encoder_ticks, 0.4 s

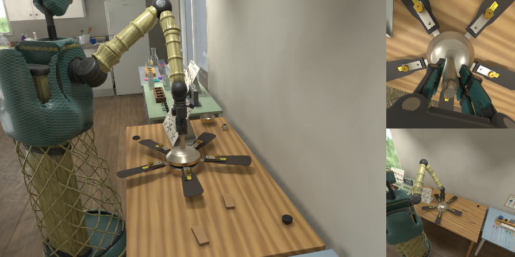R joints 131 23 -64 132 -97 34 86, 238 -653 1002, 0 0 -100, -74 -67 0, 33. Torso joints 785. Base. Camera -1208 -1509 1708, 81 44 -39, 46 -89 -4
3543,2311,1325,3554,948,2436,3021,33,785,0,0,2048

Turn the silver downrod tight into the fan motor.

3600,2339,1333,3552,908,2372,2481,33,787,0,0,2048
